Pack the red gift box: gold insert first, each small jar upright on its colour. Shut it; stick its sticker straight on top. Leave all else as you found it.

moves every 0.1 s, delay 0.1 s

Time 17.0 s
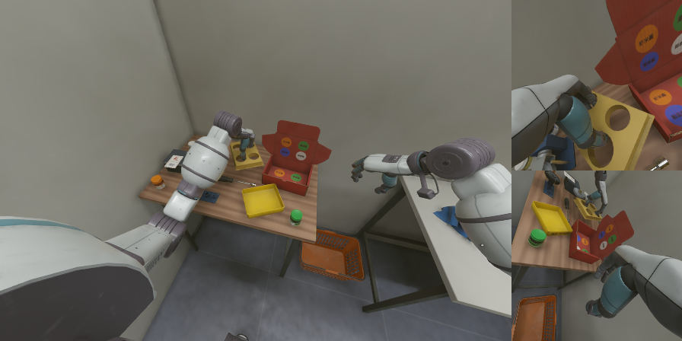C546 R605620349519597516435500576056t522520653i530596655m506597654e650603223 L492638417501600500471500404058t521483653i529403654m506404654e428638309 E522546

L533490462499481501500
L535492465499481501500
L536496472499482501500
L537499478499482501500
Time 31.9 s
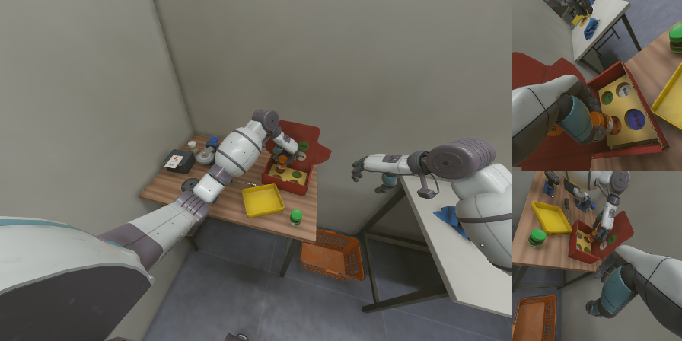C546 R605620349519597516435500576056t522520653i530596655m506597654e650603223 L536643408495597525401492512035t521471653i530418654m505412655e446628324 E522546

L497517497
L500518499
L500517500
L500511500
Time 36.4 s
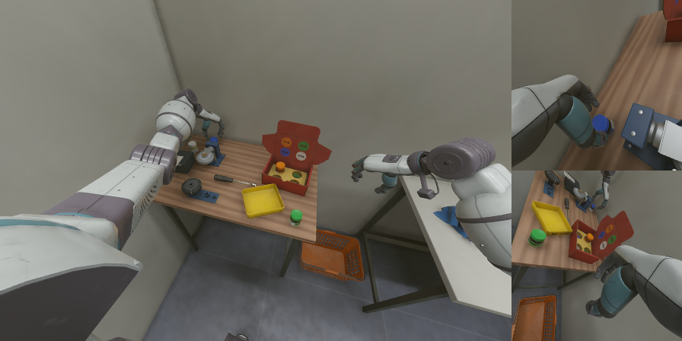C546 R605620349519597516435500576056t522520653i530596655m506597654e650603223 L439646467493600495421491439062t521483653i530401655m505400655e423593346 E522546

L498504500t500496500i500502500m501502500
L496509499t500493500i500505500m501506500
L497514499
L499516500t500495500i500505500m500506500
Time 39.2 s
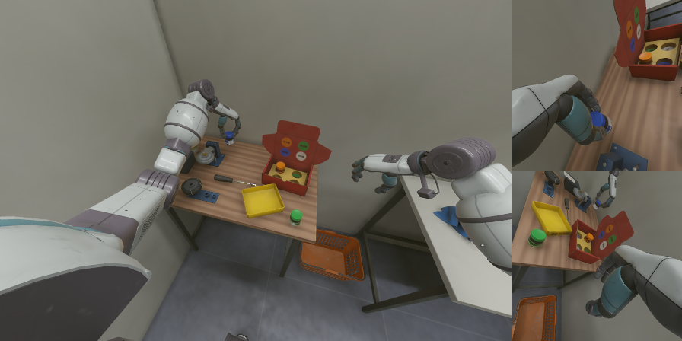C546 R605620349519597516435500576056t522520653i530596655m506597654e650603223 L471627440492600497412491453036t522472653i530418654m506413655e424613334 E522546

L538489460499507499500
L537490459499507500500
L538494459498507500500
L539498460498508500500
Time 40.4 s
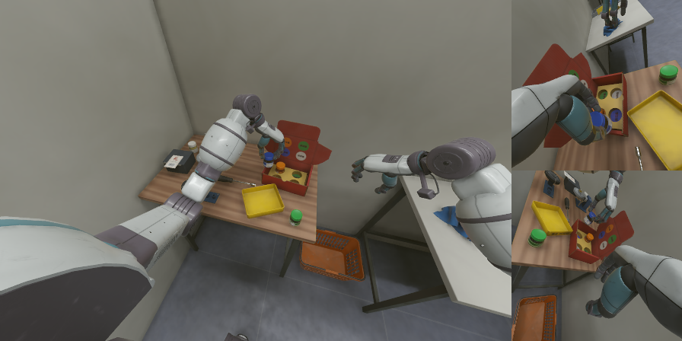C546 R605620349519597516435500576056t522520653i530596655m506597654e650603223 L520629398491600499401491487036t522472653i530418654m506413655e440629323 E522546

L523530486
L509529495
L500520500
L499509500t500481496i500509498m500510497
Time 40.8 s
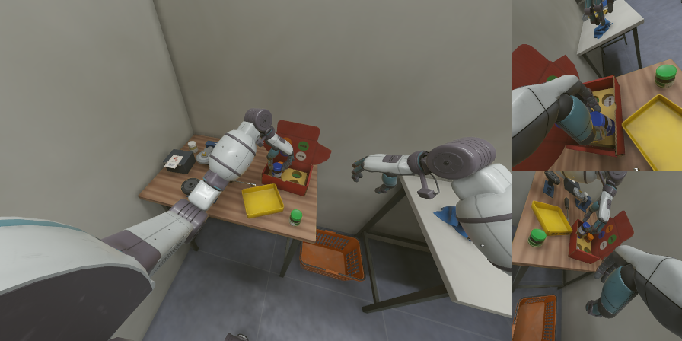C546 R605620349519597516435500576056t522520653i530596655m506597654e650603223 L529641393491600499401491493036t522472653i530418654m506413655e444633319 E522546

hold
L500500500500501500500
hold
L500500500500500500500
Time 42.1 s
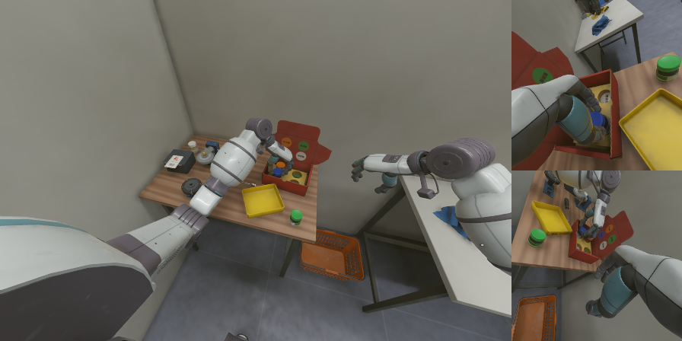C546 R605620350519597516435500576056t522520653i530596655m506597654e650603223 L529650394491600499401491493036t522472653i530418654m505413655e444636315 E522546

L500503500
hold
hold
L500501500t499491498i500505499m501505498
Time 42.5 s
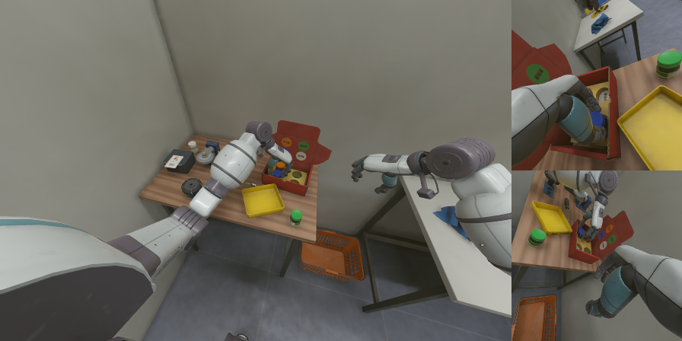C546 R605620350519597516435500576056t522520653i530596655m506597654e650603223 L530652394492600499401492493036t522472653i530418654m505413655e444636315 E522546

Lt500501500i500501500m500501500
Li500499500m500499500
L500499500
L500497500t500499500i500498500m500499500
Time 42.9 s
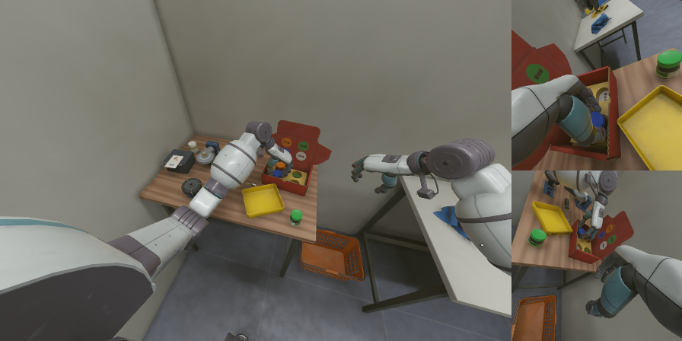C546 R605620350519597516435500576056t522520653i530596655m506597654e650603223 L530652394492600499401492493039t521474653i530417655m505412655e444637315 E522546

L500493500t500501500m500499500
L498483501t500504500i500494500m500495500
L494474503500498500500t500508500i500489500m500491500
L479472509500492499500t500509500i500487500m501490500
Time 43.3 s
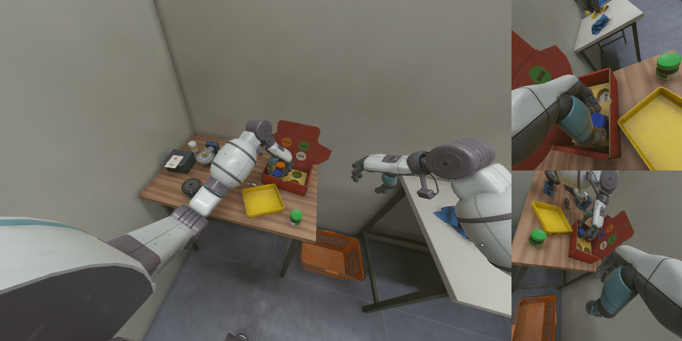C546 R605620349519597516435500576056t522520653i530596655m506597654e650603223 L529649394491600499401491493042t521475653i530415655m505410655e444636316 E522546

L464477516499486498500i499490500
L452483521498482497500t500503500m501497499e478501496
L450484523499482497500e478502495
L450487522499482497500
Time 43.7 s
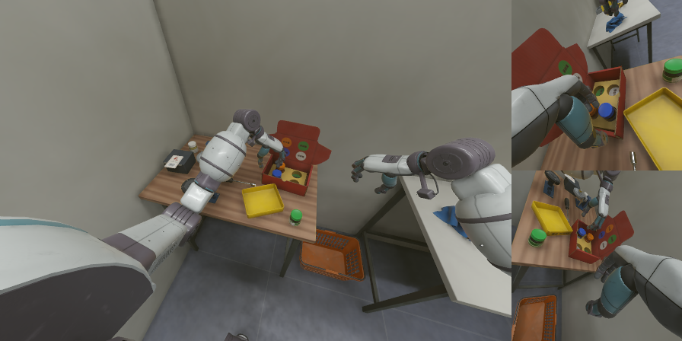C546 R605620349518597516435500576056t522520653i530596655m506597654e650603223 L517639399494600497403494477062t521484653i530401655m506401655e437634316 E522546

L451488523499481497500
L451488524499481497500t500499500
L450489524499482498500
L450492524499482498500e483497497
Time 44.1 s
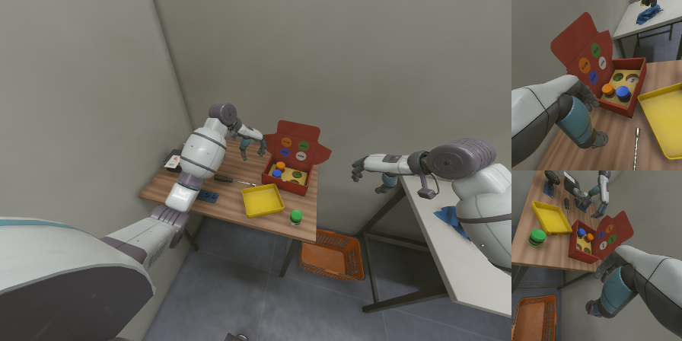C546 R605620349519597516435500576056t522520653i530596655m506597654e650603223 L496634408501600495412498452062t521484653i529401655m506400654e428634315 E522546

L450492525499481498500e486497498
L451492525499481497500
L451492525499482498500
L451494526500482498500
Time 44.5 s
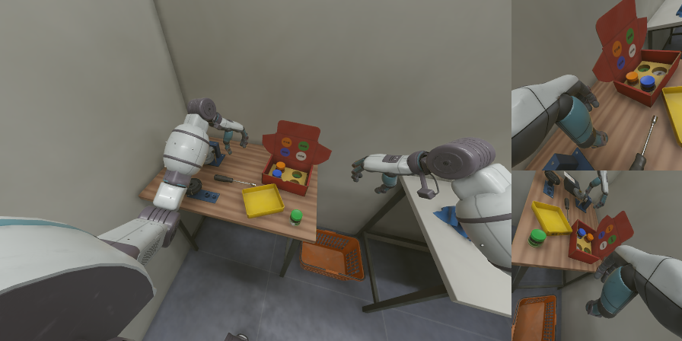C546 R605620349519597516435500576056t522520653i530596655m506597654e650603223 L476630418507600493428500430062t521483653i529401655m506400654e422633314 E522546

L451495527500481498500
L451499526499481498500
L452500526499481498500e493496502
L452503526500481497500
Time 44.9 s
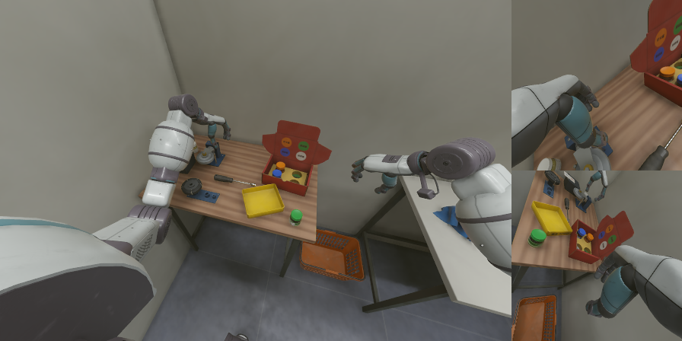C546 R605620349519597516435500576056t522520653i530596655m506597654e650603223 L456628429512599494449501414062t521483653i529401655m506400654e416630315 E522546

L452506527500481498500
L452509527500481498500
L453511526500482498500
L453515525499482498500
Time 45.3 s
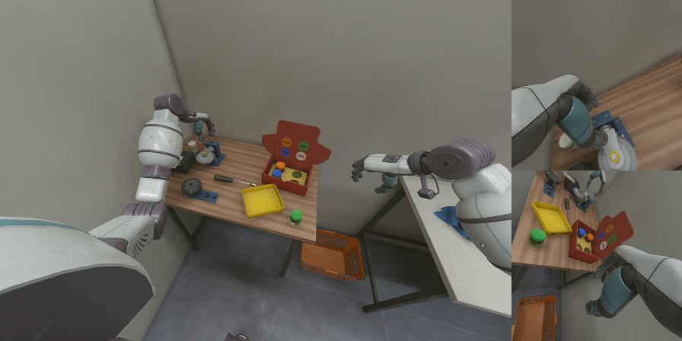C546 R605620349519597516435500576056t522520653i530596655m506597654e650603223 L434630441519598497477502403062t521483653i529401655m506400654e412627316 E522546

L454517526499481498500
L455520526500481498500
L458522524500483498500
L469524517500487499500
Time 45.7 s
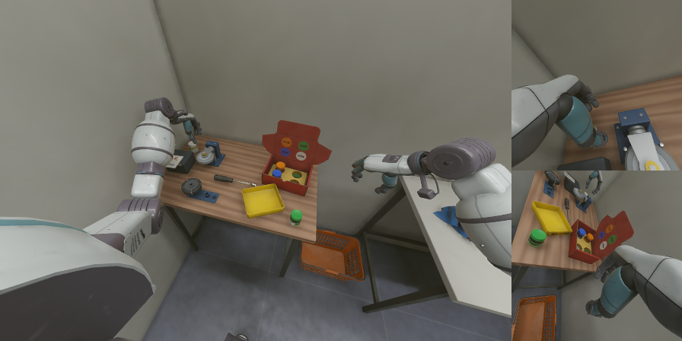C546 R605620349519597516435500576056t522520653i530596655m506597654e650603223 L417636451523597500500500400062t521483653i529401655m506400654e411624319 E522546

L482524510501492500500
L493518504501496501500
hold
L501501501
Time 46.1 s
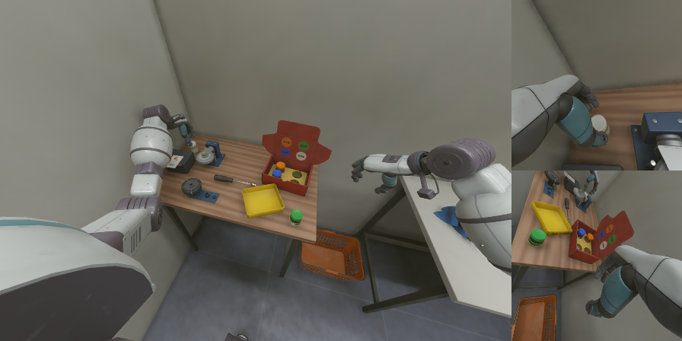C546 R605620349519597516435500576056t522520653i530596655m506597654e650603223 L408645456525597503513500401062t521483653i529401655m506400654e411624319 E522546

L501501500
hold
hold
L500504501t500498500i500502500m500501500
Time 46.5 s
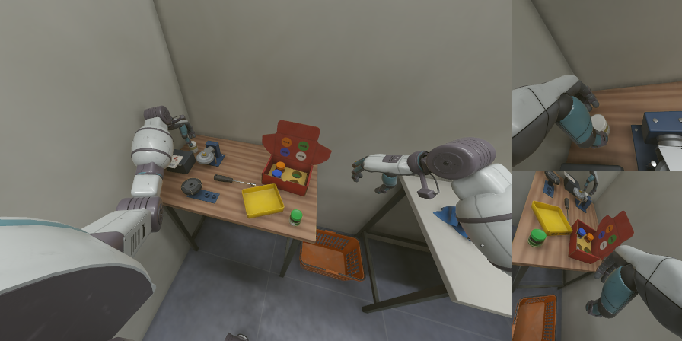C546 R605620349519597516435500576056t522520653i530596655m506597654e650603223 L408646456524597503513500401062t521483653i529401655m506400654e411624319 E522546

L500510502t500495500i500505500m500505500
L500515502
L500515501t500495500i500505500m500505500
L500511500t500496500i500505500m500505500
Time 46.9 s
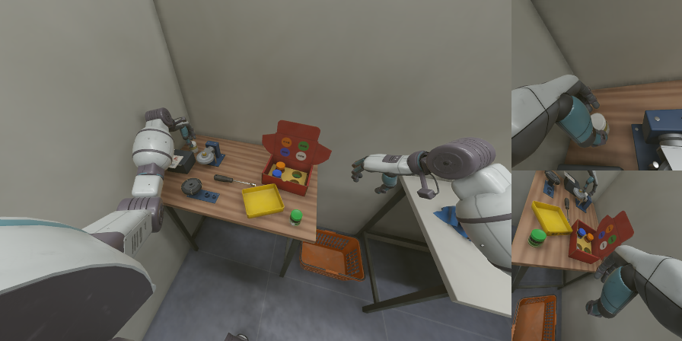C546 R605620349519597516435500576056t522520653i530596655m506597654e650603223 L408649457524597503513500401054t521480654i529405655m506404654e411624319 E522546

L500505500t500496500i500505500
L500501500t500496500i500505500m500504500
Lt500496500i500505500m500504500
L500501500t500495500i500505500m500505500
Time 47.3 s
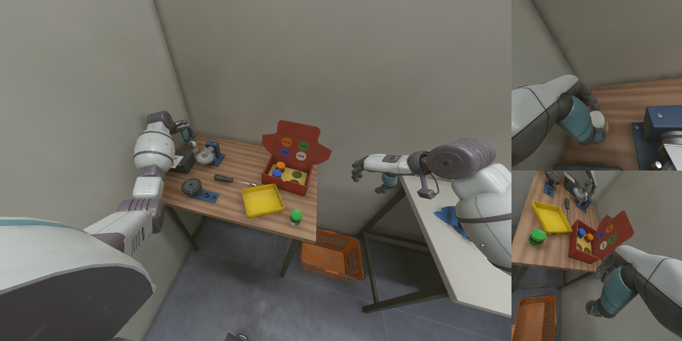C546 R605620349519597516435500576056t522520653i530596655m506597654e650603223 L408652457524597503513500401043t522474654i529411655m506410654e412625318 E522546

L500501500t500495500i500505500m500505500
Lt500500499i500502500m500499500
Lt500493498i500504499m500501499
Lt501486497i500508498m500504499
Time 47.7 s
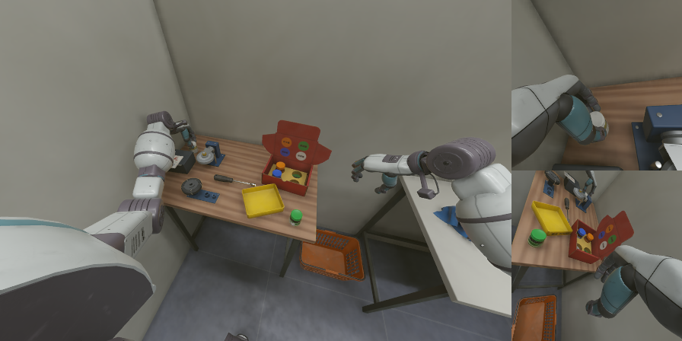C546 R605620349519597516435500576056t522520653i530596655m506597654e650603223 L408652456524597503513500401039t522473653i529415655m506411654e412625318 E522546

Lt501481496i500511497m500506498
L500497500
L500483500m500507498e502497504
L501465500
L508451495
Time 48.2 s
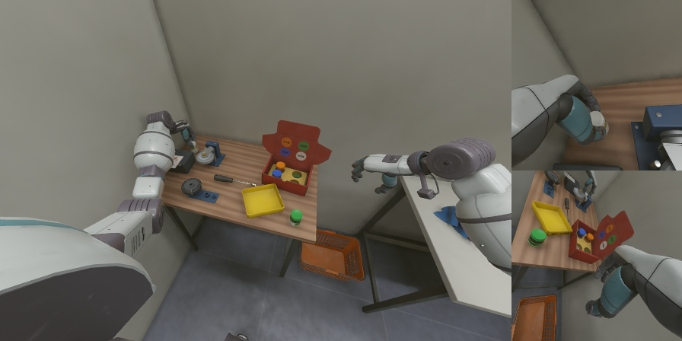C546 R605620349519597516435500576056t522520653i530596655m506597654e650603223 L408648456524597504513500401036t522471653i530416654m506412654e412624319 E522546

L517449489
L528454483500503500500
L537460479499505500500
L544469475499508500500
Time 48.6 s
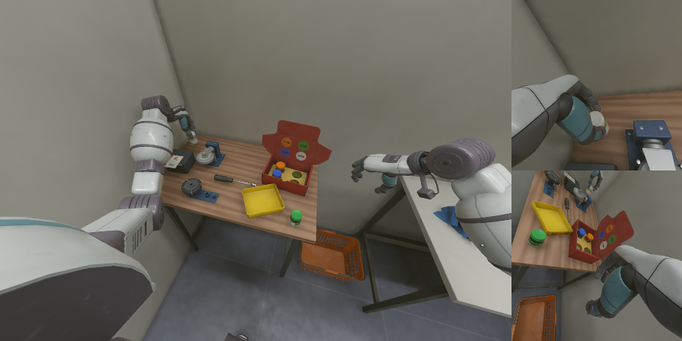C546 R605620349519597516435500576056t522520653i530596655m506597654e650603223 L414631453524597504512501401036t522471653i530416654m506412654e412624320 E522546

L548475474499510499500
L551482474499513499500
L552487474499515499500
L553493474499517500500
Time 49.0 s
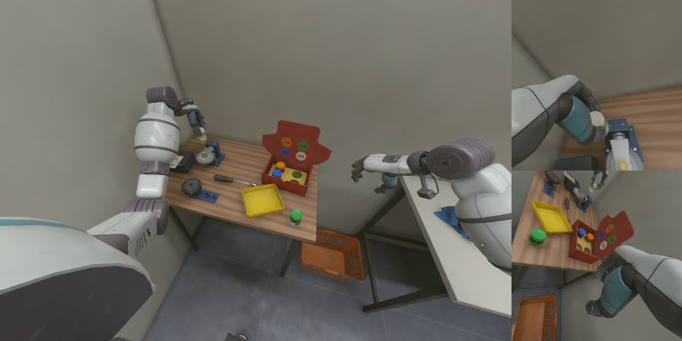C546 R605620349519597516435500576056t522520653i530596655m506597654e650603223 L433620442524597501499501400036t522471653i530416654m506412654e416627318 E522546

L554498473499518499500e516509496
L555501474499519499500e518509497
L555502474499519499500
L555503474499519499500
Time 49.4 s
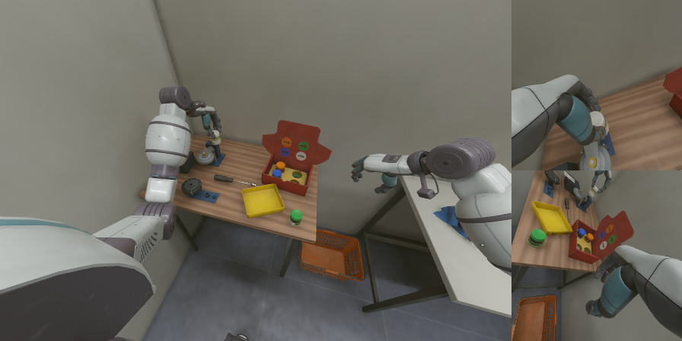C546 R605620349519597516435500576056t522520653i530596655m506597654e650603223 L454618431523597495475501403036t522471653i530416654m506412654e421630317 E522546

L555503474499519499500
L555504474499519499500
L555504475499519499500
L555504475500519499500e522504501
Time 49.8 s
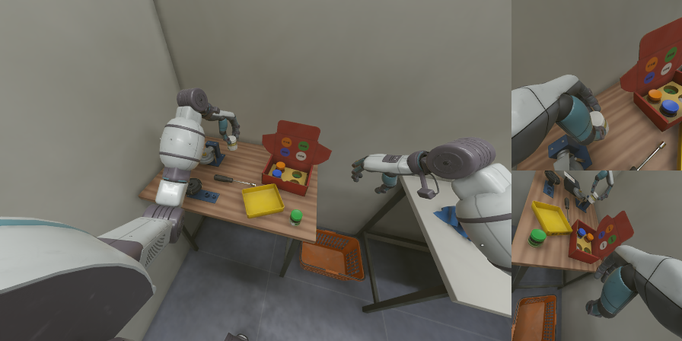C546 R605620349519597516435500576056t522520653i530596655m506597654e650603223 L479620419520597488448500414036t522471653i530416654m506412654e429633316 E522546

L556505474500519499500e524504501
L556506474499519499500e524503501
L555506474499519499500e524502502
L554506475500518500500e525501502
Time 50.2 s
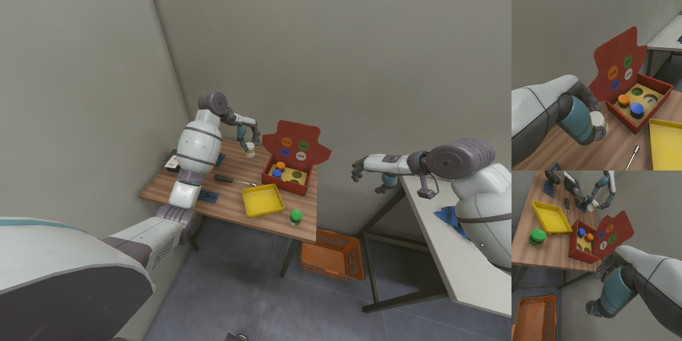C546 R605620349519597516435500576056t522520653i530596655m506597654e650603223 L499622410517597483430500429036t522471653i530416654m506412654e436634316 E522546

L554508474500518500500e526501502
L554508475499518499500
L554509475499518499500
L554509475500517499500
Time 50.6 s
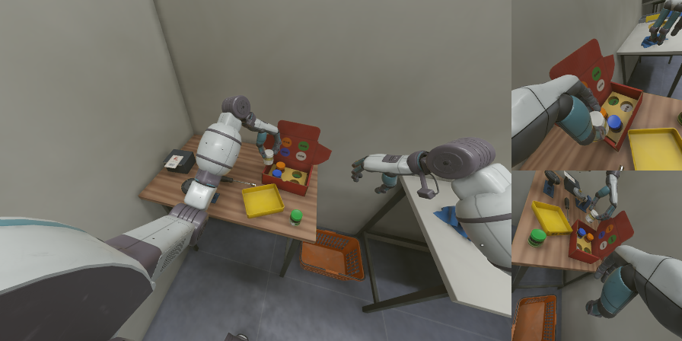C546 R605620349519597516435500576056t522520653i530596655m506597654e650603223 L521625399512597479414500450036t522471653i530416654m506412654e446634317 E522546

L553509475500517499500e515494507
L551515476500516499500e513494507
L544521479500514500500e508494506
L529528486499509499500e498498502
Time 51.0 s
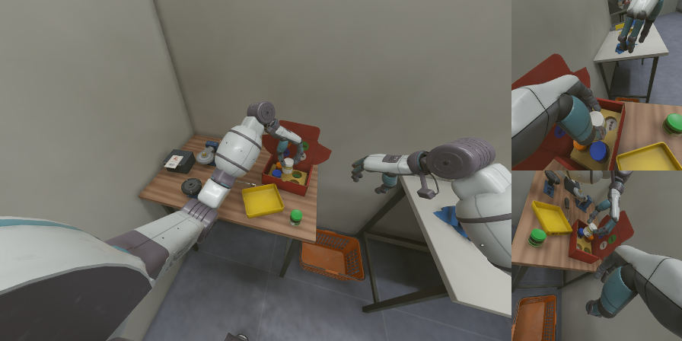C546 R605620349519597516435500576056t522520653i530596655m506597654e650603223 L542630389506597477404500472036t522471653i530416654m506412654e454632320 E522546

L511530494e491502498
L500523499
L498510500
L499500501
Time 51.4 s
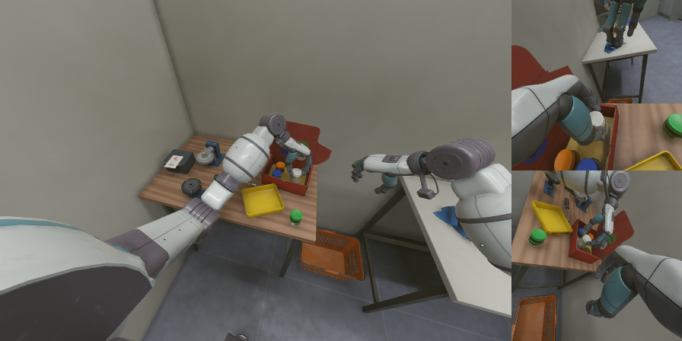C546 R605620349519597516435500576056t522520653i530596655m506597654e650603223 L550641385505597476402500480036t522471653i530416654m506412654e453633319 E522546

hold
hold
hold
hold
